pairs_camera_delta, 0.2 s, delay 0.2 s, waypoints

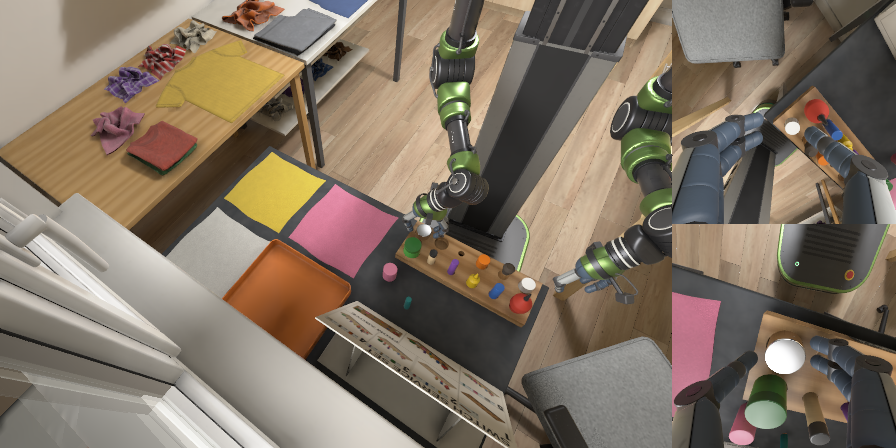R 259 17 1080, 6 52 85, 98 15 -16, 57, tips 0 -38 145, 12 37 147, -12 37 147. L 539 140 827, 7 52 85, -99 14 -1, 45, tips 0 31 145, 12 -31 146, -12 -31 146. Base. Camera 1000, -7 -52 -85

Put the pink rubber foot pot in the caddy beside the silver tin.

R: position x=-3 y=-22 z=-36 grip=+1 thumb thumb_x=+0 thumb_y=+0 thumb_z=+0 index index_x=+0 index_y=+0 index_z=+0 middle middle_x=+0 middle_y=+1 middle_z=+0 | L: position x=+0 y=+0 z=+0 grip=-1 thumb thumb_x=+0 thumb_y=+1 thumb_z=+0 index index_x=+0 index_y=+1 index_z=+0 middle middle_x=+0 middle_y=+1 middle_z=+0 | base forward=+0 left=+0 turn_left=+0.0
